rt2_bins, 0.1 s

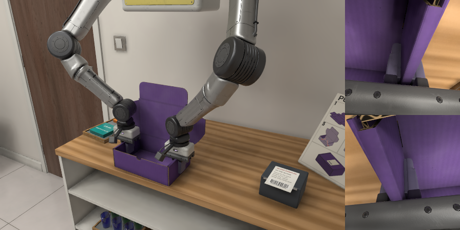R -139 -107 30, 0 0 -100, 2 100 0, 9. L -133 133 38, 0 0 -100, 2 100 1, 9. Base. Camera -866 -492 581, 80 46 -38, 49 -87 -1

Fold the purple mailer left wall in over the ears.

0 128 128 128 128 128 128 255 128 128 128 128 128 128 244 128 128 128
